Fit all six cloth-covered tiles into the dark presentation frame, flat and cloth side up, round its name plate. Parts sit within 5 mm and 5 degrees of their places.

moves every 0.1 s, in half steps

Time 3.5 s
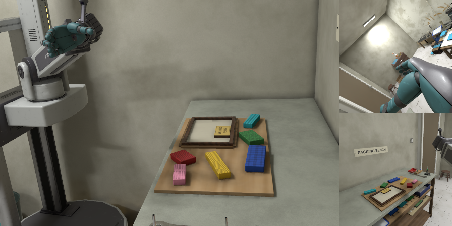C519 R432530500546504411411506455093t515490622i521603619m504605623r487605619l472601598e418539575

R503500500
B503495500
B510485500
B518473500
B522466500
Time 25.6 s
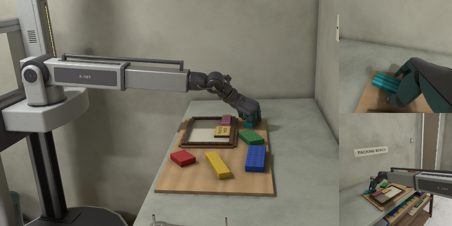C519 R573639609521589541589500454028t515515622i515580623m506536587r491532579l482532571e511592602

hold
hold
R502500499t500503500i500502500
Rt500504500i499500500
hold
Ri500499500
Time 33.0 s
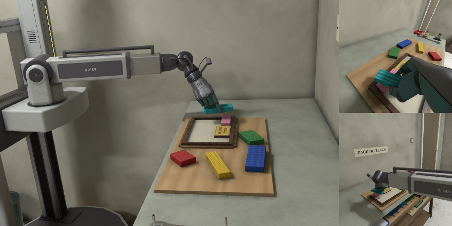C519 R538625618546588512510509401007t515534622i515581623m507532571r492529565l483531556e484579635

R454504513503538503500
R454506513504538502500
R461512510504532502500
R472520508503522503500
R487520503501512502500
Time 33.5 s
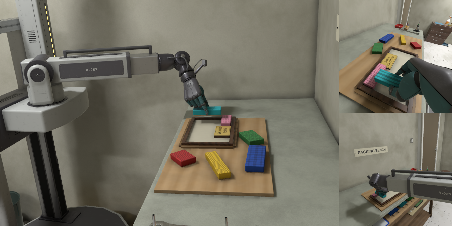C519 R528628621547588502483511402007t515534622i515581623m507532571r492529565l483531556e481580643

R494512500
hold
hold
R502500499
hold
hold
R502500499
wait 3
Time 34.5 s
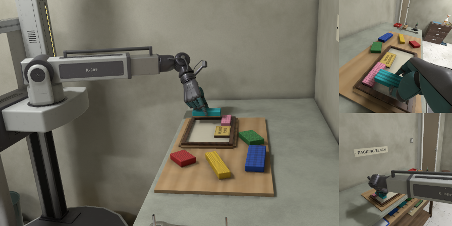C519 R528629621547588501482511402007t515534622i515581623m507532571r492529565l483531556e481581644

R504502505
R508504512
R507508515500498500500
R505514509
R503522503
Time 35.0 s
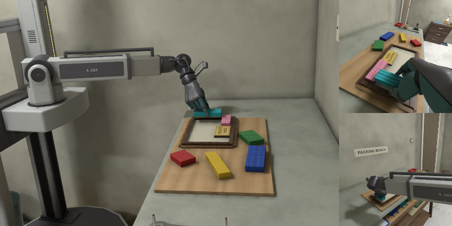C519 R529631624548588501483511402007t515534622i515581623m507532571r492529565l483531556e482583646

R502526499
R500526500
R499524498
R500514497
hold
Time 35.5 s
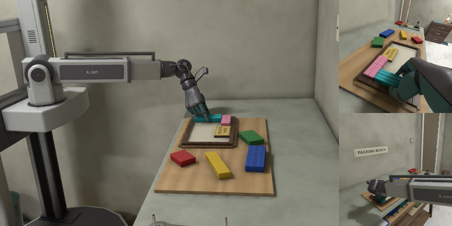C519 R529637624548588501483511402007t515534622i515581623m507532571r492529565l483531556e482588646

R502500499
hold
Rt501515495i502485500m500501499r500500498
Rt500505498i500495500m500501500r500500499
Rt500499500i499500500m500500501r500500501
Ri499500500m500499501r500500501
Rt500499500i500501500
Rr500500499
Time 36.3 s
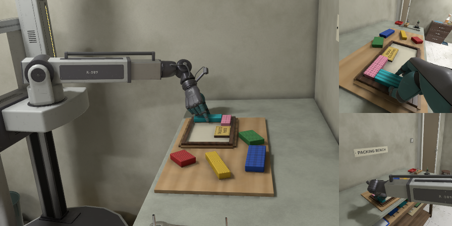C519 R529637624548588501483511402011t514532622i514583623m507531571r492529565l483531556e483588646

Rt501497500i501502500
Rt501490500i501506499m500501505r500500503l500499504
Rt501483500i501509499m500502509r499501506l499500505
Rt500479500i500510498m500504512l499501510
Rl500500507
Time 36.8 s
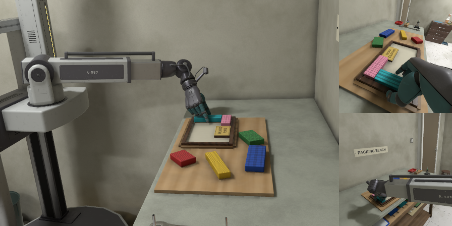C519 R529637624548588501483511402031t515516622i515592622m507533579r492529570l482531561e483588646

Ri500502500m499503507r500501503l500500506
Rr500501503l500501506
Ri500498501r500501503
Ri500498501r500501503l500501502
Ri500497501m500500501r500501502l500501502
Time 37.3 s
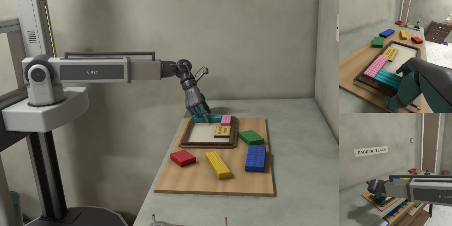C519 R529637624548588501483511402042t515507622i515593622m506536586r492531577l482532569e483588646

R500496497i500497501
R500480497498500501500i500497500r500500501
R502462496497500503500t500499500i500498500
R507446484494494505500t500498500i499500500
R513440466493488511500i500501500
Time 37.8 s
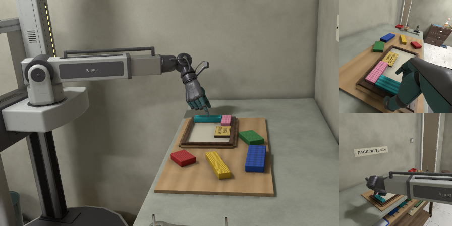C519 R530628622545589500485507401042t515506622i515590622m506536587r492531578l482532570e483582646

R517454446495478515500t500498500
R522476434497472518500
R524492427498470520500
R527496424498468520500
R526498425497468518500
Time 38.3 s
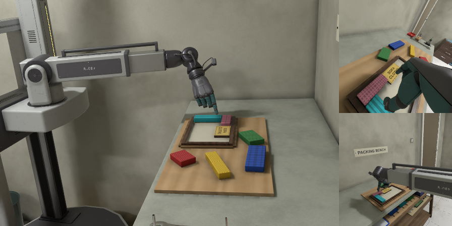C519 R536623605528596507510505401043t515505622i515591622m506536587r492531578l482532570e489575630

R524500427496468520500
R523500428496468520500
R526500428494468518500
R526498428491468518500
R526498428491470518500
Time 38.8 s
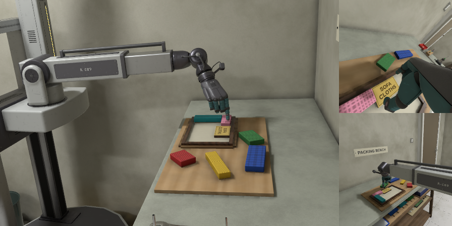C519 R541623587508599507537504407043t515505622i515591622m506536587r492531578l482532570e497573611

R524498430490470516500
R524500430490468516500
R524500430487468516500
R524500430487468516500
R524500430486468514500
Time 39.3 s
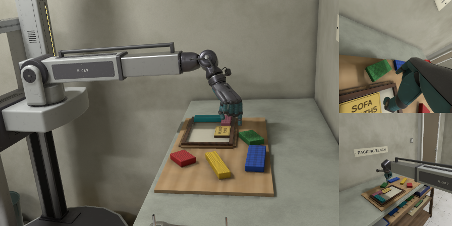C519 R547623568492600498561503421043t515505622i515591622m506536587r492531578l482532570e505572596

R523500431486470514500
R523500431485470513500
R523500431485468513500
R523502431483468511500
R523502431482468510500
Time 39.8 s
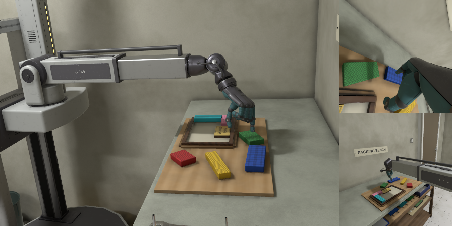C519 R553623550483597480581502441043t515505622i515591622m506536587r492531578l482532570e512573581

R521500432484470509500
R521500432482468507500
R521502432481468508500
R520506433481470506500
R518518438483472504500
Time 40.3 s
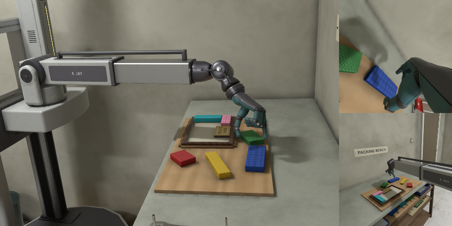C519 R558624532485591461594501465043t515505622i515591622m506536587r492531578l482532570e515575568

R516530447484476503500
R510536468491486502500
R502536487497494500500
R500526500
hold
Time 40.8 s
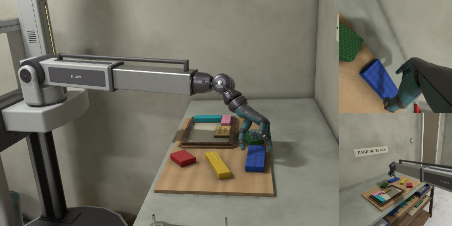C519 R560632526488588454597500474043t515505622i515591622m506536587r492531578l482532570e515584562

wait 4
R499498498
hold
hold
R500500500
hold
R500502500
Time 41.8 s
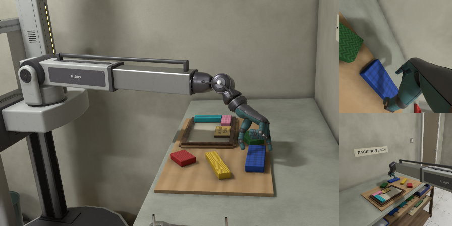C519 R560632526488588455597500474043t515505622i515591622m506536587r492531578l482532570e514584562

R499516498
R499530498
R499536498498502501500
R500532500
R500518500
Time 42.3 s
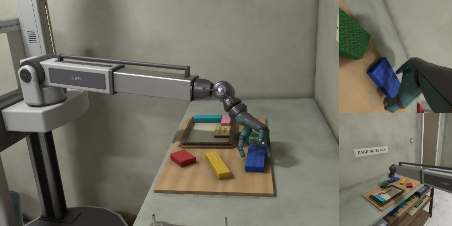C519 R560639526487588454596500473043t515505622i515591622m506536587r492531578l482532570e515589562

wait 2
Rt500503500i500497500
Rt500504500i499495501
R500502500t500504500i499497500
Ri500497500
Ri500495500
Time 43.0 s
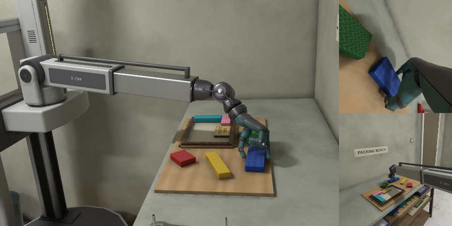C519 R560639527487588454596500473037t515509622i515587623m506536587r492531578l482532570e515590563

Rt500501500
Rt500502500i500494500
Rt500502500i500492500
Rt500503500i500492500
Rt501500500i500497500
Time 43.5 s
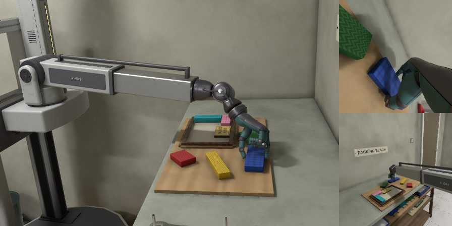C519 R560639527487588454596500473033t515510622i515579623m506536587r492531578l482532570e515590563

Rt501509499i501491500m500500498r500500498l501500499
Rt501518498i501483499m501498496r500499496l502499496
Rt501522496i502477497
Rm500498496r500499496l502499496
Rt502523495i503475496m500498496r500499496l501499496
Rm500498496r500499496l501499496
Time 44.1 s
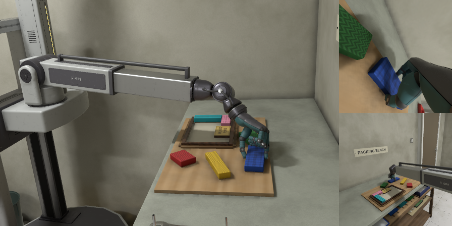C519 R560639527487588454596500473028t515512622i515578623m507533581r492530573l483531564e515590563

Rt501522496m500499496r500499496l501499496
Rm500499496r500499496l501500496
R500500497m500499496r500499496
Rm500499496r500499496l500500498
Rm500500496r500499496l500500498
R500500500
R500488500
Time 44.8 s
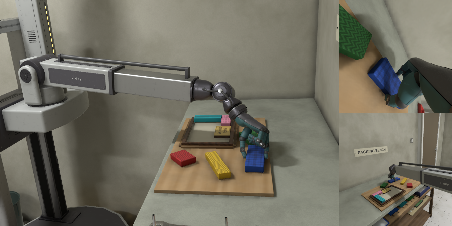C519 R560639526487588454596500473028t515512622i515578623m507532573r492528566l483530558e515590562

R500470500m500500497r500500497l500501499
R495450504501494502500
R489436515501484502500
R480440525501474502500
R473460533500466500500
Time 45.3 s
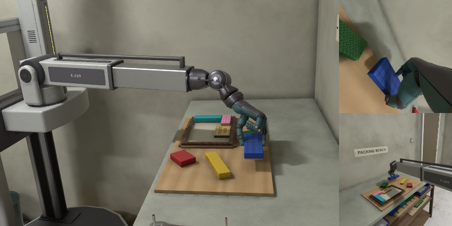C519 R558627529491588453599501483028t515512622i515578623m507532570r492528564l483531556e510579563

R467482536501462502500
R466492537501460502500
R467496538501460502500
R469500537500460503500
R469500537500460503500
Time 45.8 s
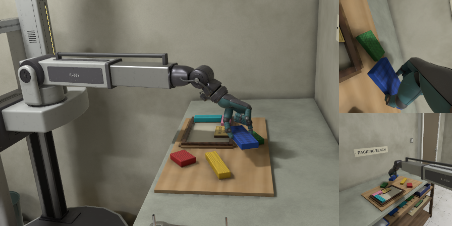C519 R550625539506588453598503519028t515512622i515578623m507532570r492528564l483531556e497577564

R469500534501460502500
R467500536501460502500
R467502536500460503500
R469502537500460503500
R470500536500460503500
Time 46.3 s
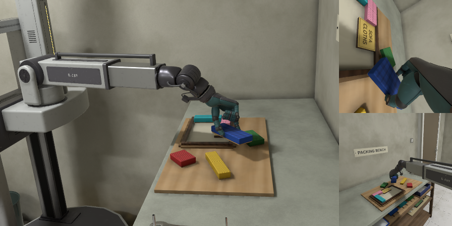C519 R542625549521588457585505552028t515512622i515578623m507532570r492528564l483531556e486577564

R467500536501460502500
R469500534501460502500
R467502536500460503500
R469502534500460503500
R469502534500460503500
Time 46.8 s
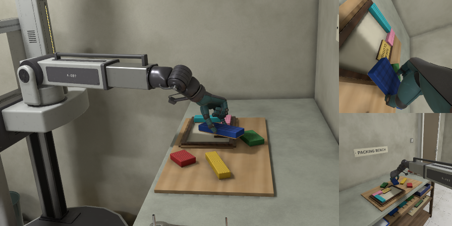C519 R534624559534588466562506578028t515512622i515578623m507532570r492528564l483531556e480576563

R469502534500460503500
R470502536500460503500
R470504536500460503500
R470510533498462501500
R473518530498464501500
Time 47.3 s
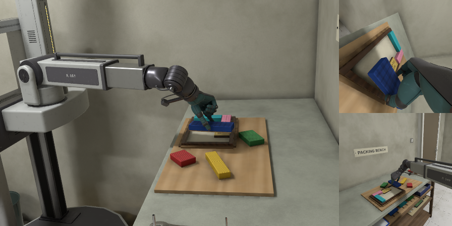C519 R526625569543587479531508595028t515512622i515578623m507532570r492528564l483531556e477577564

R480526522500474503500
R491534511500486503500
R498530501
R502516499
hold
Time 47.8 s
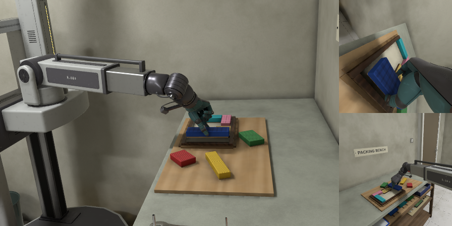C519 R524632572545588484519509598028t515512622i515578623m507532570r492528564l483531556e477582564

hold
R499508498503502500500
R497518497
R497524497
R499524498500502500500
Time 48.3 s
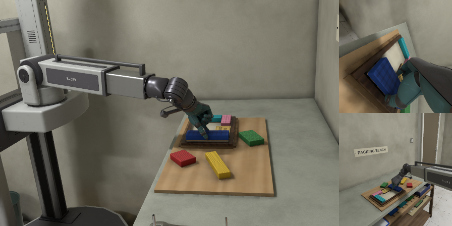C519 R523636572545588484519508598028t515512622i515578623m507532570r492528564l483531556e477585563

R500514497
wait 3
R500500500t501512498i501488499
Rt501500500i500499500r500499500
Rt500499500i500501500r500500501
Rr500501500
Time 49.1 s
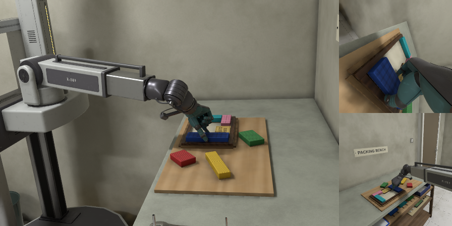C519 R523637572545588484520508598030t516511623i515580623m507532570r492528565l483531556e476586563

Rt499499500i501500500r500501500
Rt499499500i500501500r500500499
Rt499495500i500505500m500500501r500499500
Rt500492499i500510499m500501508r499501505l500500502
Rt500495499i500507499m500503512r499501506l500500508
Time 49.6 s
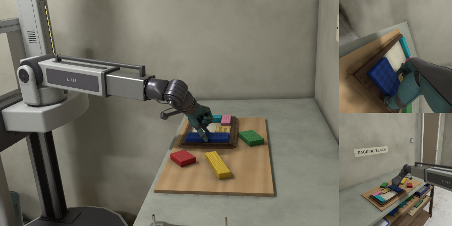C519 R523637572545588484520508598038t515506623i515585623m507532572r492528566l483531557e476586563

Rt500499499m500503512l499501511
Rt500503500m499503509r500502508l499501507
Rl500500503
Rm500502503r500502504l500501502
Rr500501503l500501505
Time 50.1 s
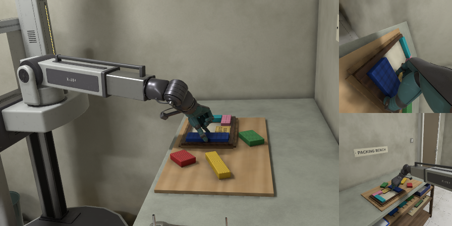C519 R523637572545588484520508598042t515506622i515589622m506536586r492531577l482532566e476586563

hold
Rm500500501
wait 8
R502490499
R502472499503498500500
R495460491506504500500
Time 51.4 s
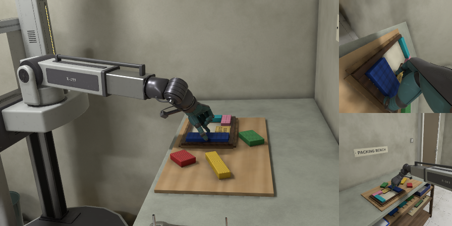C519 R523634572545588485520507598042t515506622i515589622m506536587r492531578l482532570e477584563

R485454476506516500500t500499500i500501500
R476462463506526500500
R471476454504532502500
R469492451504534502500
R469498451503536503500
